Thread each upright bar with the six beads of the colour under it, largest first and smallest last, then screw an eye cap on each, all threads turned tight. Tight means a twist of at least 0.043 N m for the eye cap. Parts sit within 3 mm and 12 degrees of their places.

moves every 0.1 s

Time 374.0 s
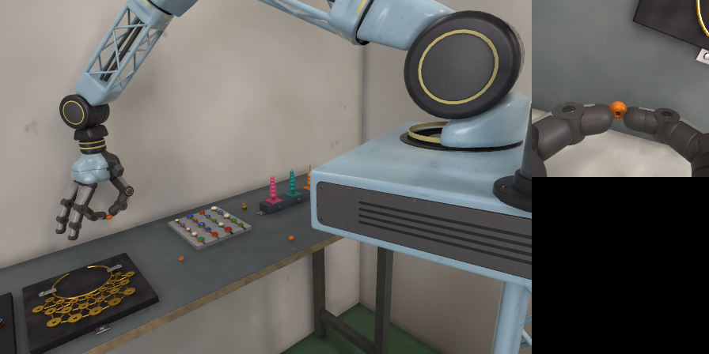C518 R393587467499600500440499420008t500481658i530603672m500513661r470604671e479445444

R551486523i500492504r500493504
R551486523
R552488524500498499500i500496502r500494503
R552489524500496499500i500497501r500495503
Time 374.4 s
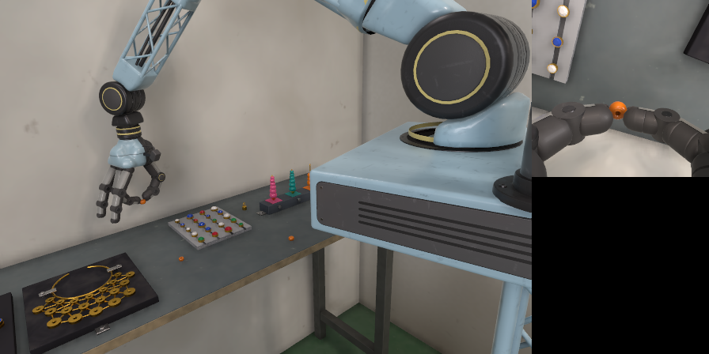C518 R411582475499600500441500419008t500481658i530597676m500513661r470599674e492433450

R552490524500494499500
R551490523500493500500
R552491523500492500500
R553491524500492499500
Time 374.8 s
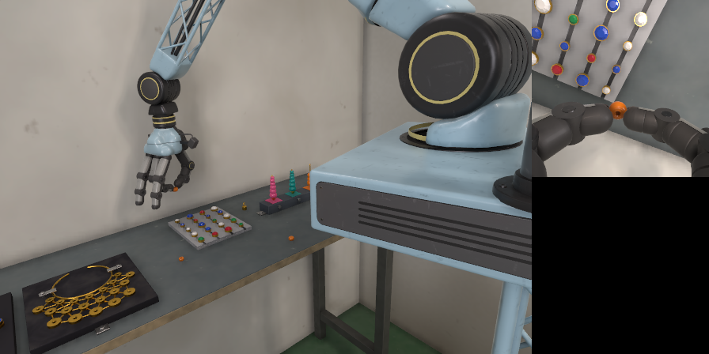C518 R434578487499600500450500413008t500481658i530594676m500513661r470595676e506425456

R553492524499492499500
R552493523499492499500
R552493524500491500500
R552493524500491500500
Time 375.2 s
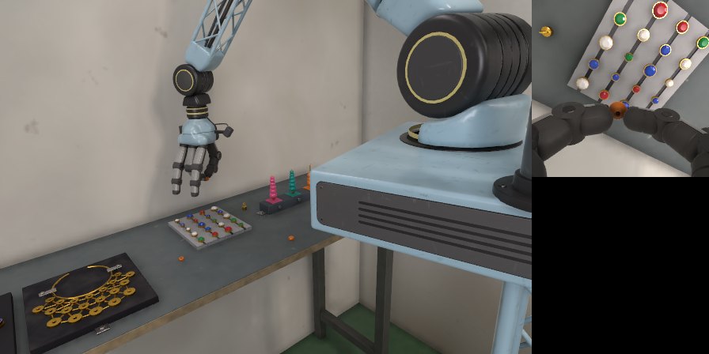C518 R454575497499600500461500408008t500481658i530594676m500513661r470595676e521419461

R552494524500491500500
R553495524500491499500
R553496524500490499500
R553496524500490499500
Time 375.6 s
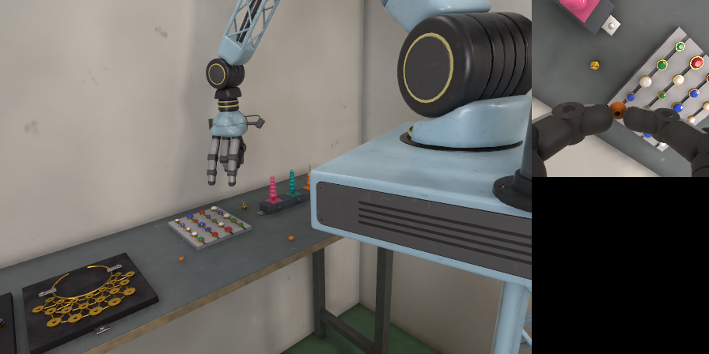C518 R472573506499600500472500404008t500481658i530594676m500513661r470595676e537416466

R553496524500491500500
R553496524500491500500
R552496523500491500500
R553498523500491499500
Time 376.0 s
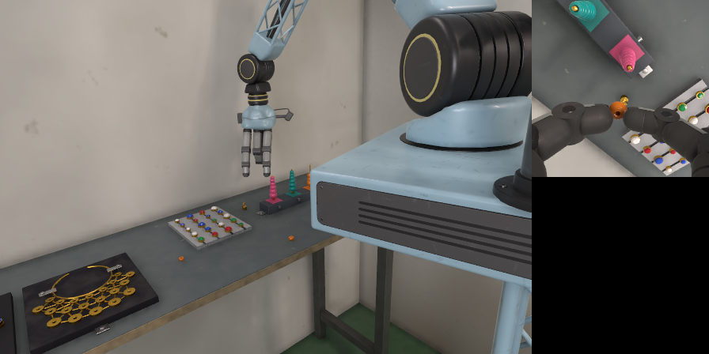C518 R496571518499600500486499401008t500481658i530594676m500513661r470595676e552414469

R553499524500492499500
R553499524500492500500
R553500524500492500500
R553501524500493500500
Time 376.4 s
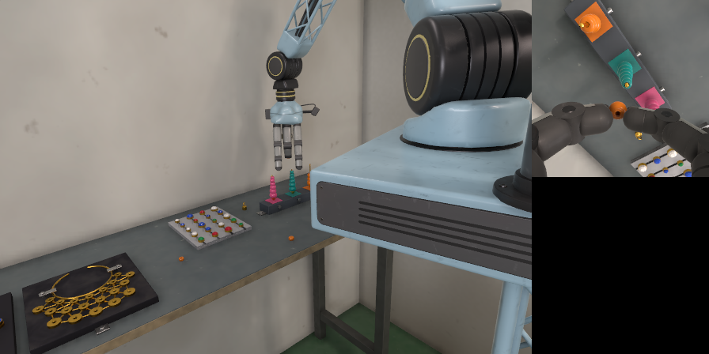C518 R517571528500600499498499400008t500481658i530594676m500513661r470595676e568415472

R547502522501494499500
R540503518501495499500
R529505512500496500500
R519507508500498500500
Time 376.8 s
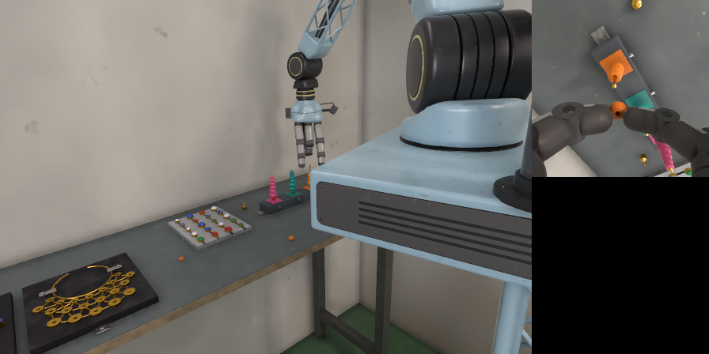C518 R531573535499600499505499400008t500481658i530594676m500513661r470595676e578417474

R511506505
hold
hold
hold
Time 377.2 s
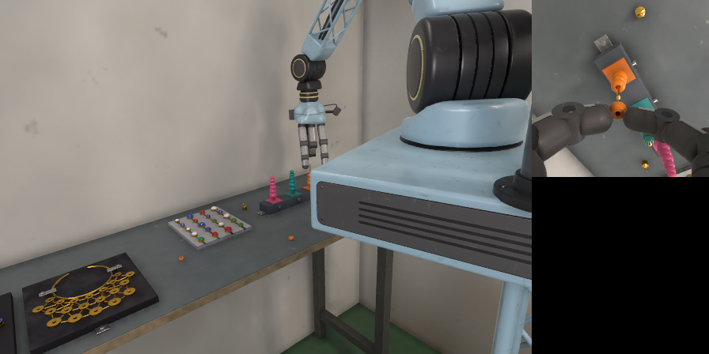C518 R533574536500600500505500400008t500481658i530594676m500513661r470595676e580419475

R500500500500499500500
hold
hold
R499506500500500502500
